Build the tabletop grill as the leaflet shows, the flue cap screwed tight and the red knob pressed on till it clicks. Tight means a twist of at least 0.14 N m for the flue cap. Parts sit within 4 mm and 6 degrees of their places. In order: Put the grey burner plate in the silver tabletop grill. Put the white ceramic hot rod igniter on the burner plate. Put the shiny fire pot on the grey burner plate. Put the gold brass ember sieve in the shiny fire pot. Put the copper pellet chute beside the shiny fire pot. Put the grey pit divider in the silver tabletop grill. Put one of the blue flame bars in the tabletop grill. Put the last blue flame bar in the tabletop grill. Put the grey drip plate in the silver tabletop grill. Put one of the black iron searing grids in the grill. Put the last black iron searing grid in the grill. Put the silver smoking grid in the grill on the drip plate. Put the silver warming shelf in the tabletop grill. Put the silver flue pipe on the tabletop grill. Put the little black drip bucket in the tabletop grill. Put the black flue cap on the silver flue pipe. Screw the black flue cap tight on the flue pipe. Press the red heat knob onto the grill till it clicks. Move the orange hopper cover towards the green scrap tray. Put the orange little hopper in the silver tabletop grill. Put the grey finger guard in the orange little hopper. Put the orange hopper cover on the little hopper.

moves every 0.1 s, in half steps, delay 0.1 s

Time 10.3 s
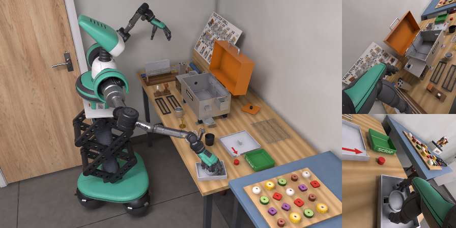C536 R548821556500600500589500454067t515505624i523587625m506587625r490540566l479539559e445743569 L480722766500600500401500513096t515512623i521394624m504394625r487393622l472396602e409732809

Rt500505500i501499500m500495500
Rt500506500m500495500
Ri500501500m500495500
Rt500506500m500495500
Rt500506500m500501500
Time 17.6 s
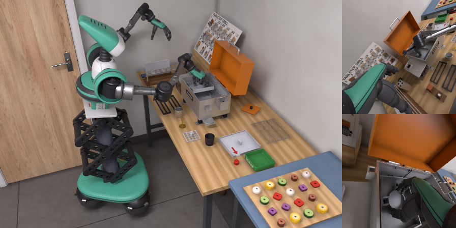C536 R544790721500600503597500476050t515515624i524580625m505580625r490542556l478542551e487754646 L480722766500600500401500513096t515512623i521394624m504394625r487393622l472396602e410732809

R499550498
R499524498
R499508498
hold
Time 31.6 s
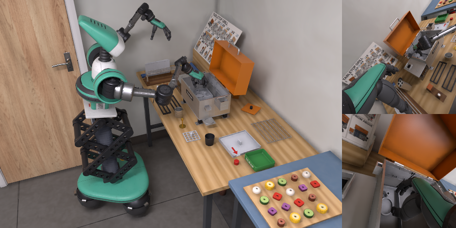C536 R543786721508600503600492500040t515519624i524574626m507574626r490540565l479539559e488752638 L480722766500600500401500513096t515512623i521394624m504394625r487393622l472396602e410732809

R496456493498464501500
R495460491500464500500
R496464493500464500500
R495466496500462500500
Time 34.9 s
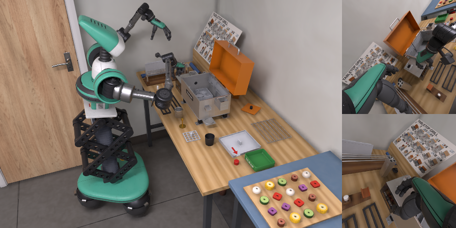C536 R501778737495600509557496582029t515525624i524569625m506569625r490540566l479539559e487755630 L480722766500600500401500513096t515512623i521394624m504394625r487393622l472396602e410732809

R403536544503468505500
R408538544503468505500
R418548538503472505500e492524527
R434556530504478503500
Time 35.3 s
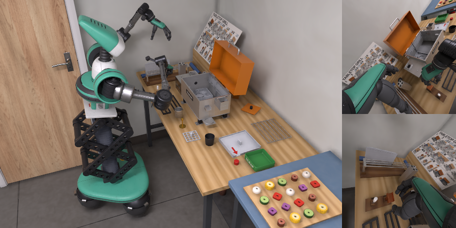C536 R480785746490599509536496593029t515525624i524569625m506569625r490540566l479539559e486761637 L480722766500600500401500513096t515512623i521394624m504394625r487393622l472396602e410732809

R460556519504488503500
R480548508501496502500
R495528503
hold
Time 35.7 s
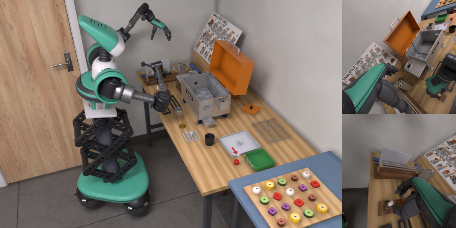C536 R470796751487599509527495596029t515525624i524569625m506569625r490540566l479539559e484766639 L480722766500600500401500513096t515512623i521394624m504394625r487393622l472396602e410732809

R500500500
hold
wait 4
R496518502496498500500
R496538505489496501500
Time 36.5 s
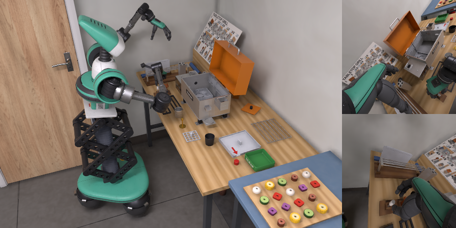C536 R470797751487599509527495596029t515525624i524569625m506569625r490540566l479539559e483767639 L480722766500600500401500513096t515512623i521394624m504394625r487393622l472396602e410732809

R496544505491496500500
R499534503
R500520500
hold
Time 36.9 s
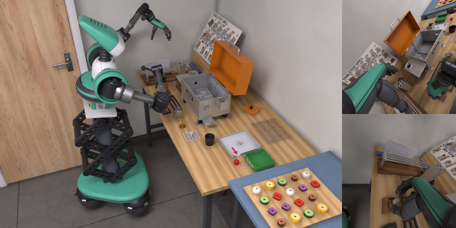C536 R469805751487599504525500597029t515525624i524569625m506569625r490540566l479539559e482769642 L480722767500600500401500513096t515512623i521394624m504394625r487393622l472396602e410732809

hold
hold
Rt500502500i500498500m500498500
Rt500504500i500496500m500496500
Rm500496500
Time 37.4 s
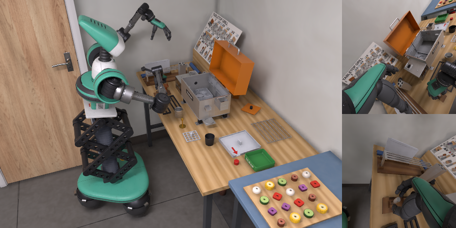C536 R469806751487599504525500597026t515526624i524567625m506567625r490540566l479539559e482769641 L480722766500600500401500513096t515512623i521394624m504394625r487393622l472396602e410732809

Rt500504500i500496500m500496500
Rt500503500i500496500m500496500
Rt500503500i500496500m500496500
Rt500503500i500496500m500495500
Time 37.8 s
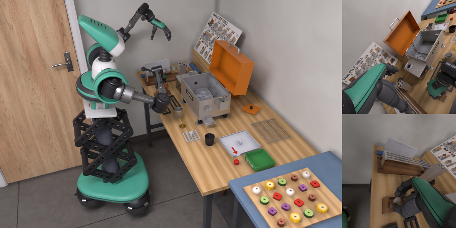C536 R469806751487599504525500597018t515530624i524563625m506563625r490540566l479539559e482769641 L480722766500600500401500513096t515512623i521394624m504394625r487393622l472396602e410732809

Rt500503500i500496500m500495500
Rt500503500i500496500m500495500
Rt500504500i500496500m500495500
Rt500502500i500496500m500498500
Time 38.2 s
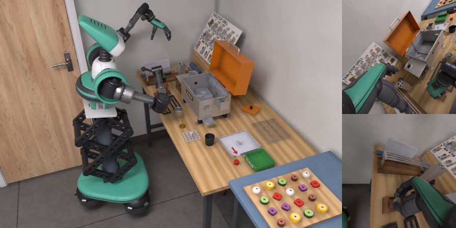C536 R469806751487599504525500597009t516533624i524557625m506557626r490540566l479539559e482769641 L480722766500600500401500513096t515512623i521394624m504394625r487393622l472396602e410732809

Rt499499500i500495500m500501500
R500498500i500495500
R500488500t500504499i499500500m500497499
R500474500t501510498i499499499m500495498r500501499l500500499
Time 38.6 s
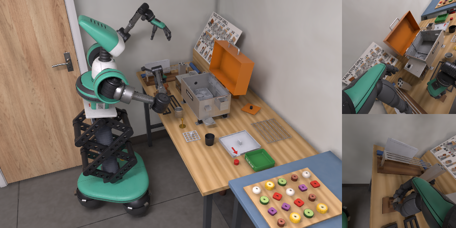C536 R469805751487599504525500597008t515532624i524553626m506557626r490540566l479539559e482769642 L480722766500600500401500513096t515512623i521394624m504394625r487393622l472396602e410732809

R498468501t501508498r500500497l500500497
R498468501t500508498i499497498m500495498
R498480501i499496498r500500497
Rm500494498r500500497l501501498
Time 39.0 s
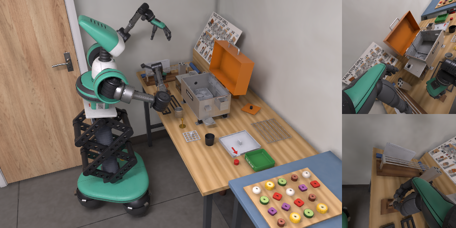C536 R469800751487599504525499597006t515534624i523554625m506557626r490540563l478539557e483767642 L480722766500600500401500513096t515512623i521394624m504394625r487393622l472396602e410732809

Rt500508498l501501498
Ri500498499m499494497r500500497l501501498
R499496498l500500498
R499476498t500509497r500501497l500500498
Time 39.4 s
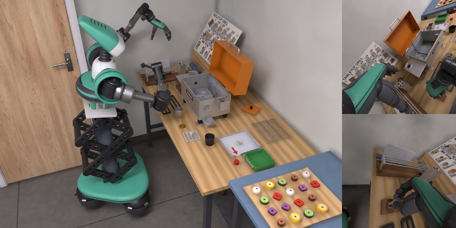C536 R469800751487599504525500597006t515534624i524553624m506557626r490540560l479541554e483767642 L480722766500600500401500513096t515512623i521394624m504394625r487393622l472396602e410732809

R500452500500502500500l500500498
R500424500500512500500m500494497l500501498e513462511
R497406499500522500500t499509497i499497499m500493497r500501499e514450518
R497396499499530498500
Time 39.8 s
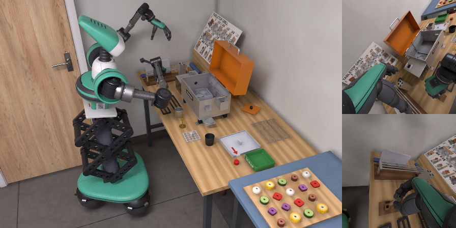C536 R469785751487599505532500595005t515535624i524554624m506557626r490541557l478541552e485760644 L480722766500600500401500513096t515512623i521394624m504394625r487393622l472396602e410732809

R500396500499536498500t499510497r499501499
R505404497499538498500r499501499
R515414494497538499500
R531430490497538499500m500492496r500501499
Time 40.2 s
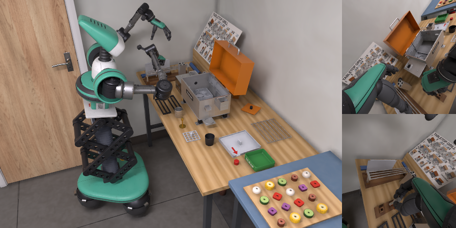C536 R470768751489599507553500585005t515535624i523553624m506557626r490542556l478541551e487752649 L480722766500600500401500513096t515512623i521394624m504394625r487393622l472396602e409732809

R544444486497538499500
R560460480500538500500
R573474475497538499500
R587488472497538499500e506480481
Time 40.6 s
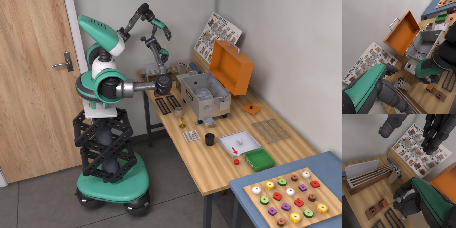C536 R481757748491599509574501567005t515535624i523553624m507557626r490543556l478541551e487744651 L480722766500600500401500513096t515512623i521394624m504394625r487393622l472396602e409732809

R592494469497536499500
R596498468499538498500
R595498470499538498500
R595500470497538499500i500499500m499492496
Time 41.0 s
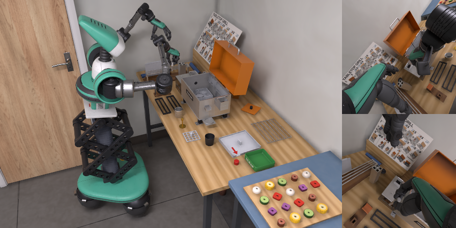C536 R500756742494599509590501544005t515535624i523553624m507557626r490543556l478541551e488741647 L480722766500600500401500513096t515512623i521394624m504394625r487393622l472396602e410732809

R595500470497538499500
R595500470499538498500
R597498469499538498500
R596498468497538499500e497478508
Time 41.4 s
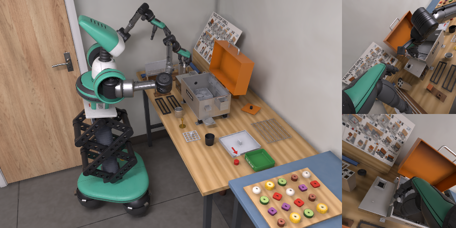C536 R521756736497600509598502518005t515535624i524554625m507557625r490543556l478541551e488739647 L480722766500600500401500513096t515512623i521394624m504394625r487393622l472396602e410732809

R592500469497538499500
R590504473499538498500
R584512476499538498500
R574522477499538498500
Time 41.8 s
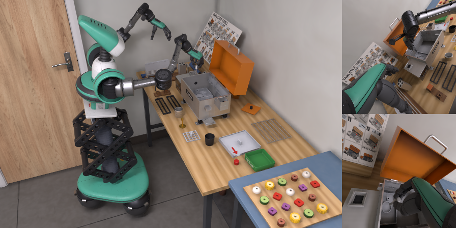C536 R541757730499600508600502491005t515535624i524554625m507557625r490543556l478541551e488736651 L480722766500600500401500513096t515512623i521394624m504394625r487393622l472396602e410732809

R559536483499538498500
R537560489497538499500
R519580497497536499500
R507594501499530498500
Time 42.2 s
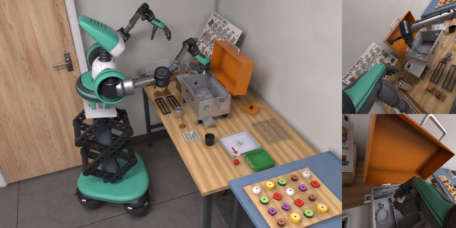C536 R552767727501600507593502464005t515535624i524554625m507557625r490543556l478541551e485736658 L480722766500600500401500513096t515512623i521394624m504394625r487393622l472396602e410732809

R501594502499524498500
R500576500500514500500
R498554501e499518503
R499528498
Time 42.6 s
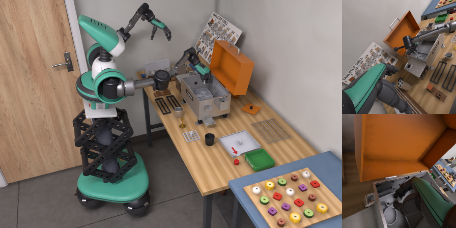C536 R552784727502600507587502451005t515535624i524554625m507557625r490543556l478541551e484744663 L480722766500600500401500513096t515512623i521394624m504394625r487393622l472396602e410732809

hold
R500498500500500500500
hold
hold
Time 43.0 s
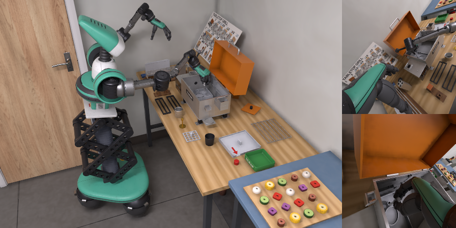C536 R552786727502600506587501451005t515535624i524554625m507557625r490543556l478541551e484745663 L480722766500600500401500513096t515512623i521394624m504394625r487393622l472396602e410732809

hold
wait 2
R502506499494500497500
R505514497489500492500
R504516498492500493500
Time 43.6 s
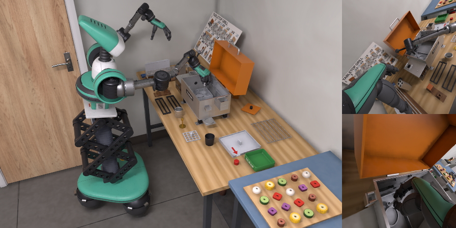C536 R553788726505600503587497451005t515535624i524554625m507557625r490543556l478541551e483745664 L480722766500600500401500513096t515512623i521394624m504394625r487393622l472396602e410732809

R502516499495500496500
R502514499m499491496
R499516498
R499516498498500501500
